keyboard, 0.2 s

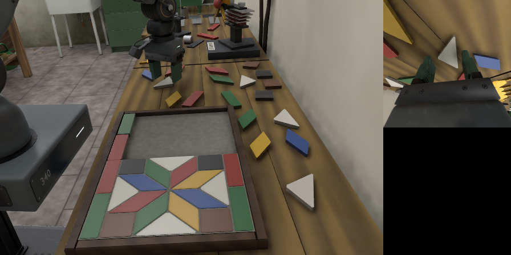R -93 341 898, 1 100 0, -87 1 49, 58. Camera 365, -3 50 87, 100 6 0

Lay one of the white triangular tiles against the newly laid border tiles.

> f9 x12
